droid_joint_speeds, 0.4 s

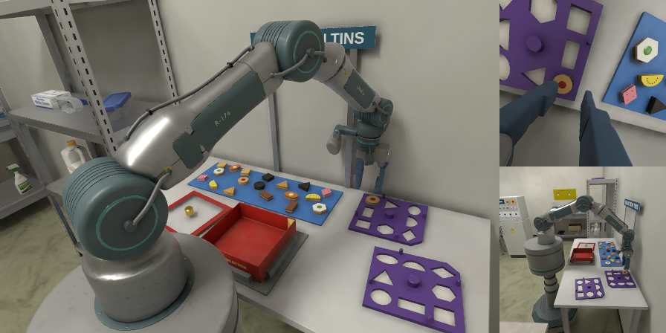R joints 30 62 68 5 52 -24, 636 -331 61, 2 8 -100, 17 98 8, 42. Torso joints 231. Base. Camera -234 -356 611, 80 37 -48, 36 -93 -11

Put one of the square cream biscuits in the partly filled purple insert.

[-0.32, -0.13, 0.28, 0.04, -0.16, 0.25, 0.57, 0.000, 0.000, 0.000, 0.000]
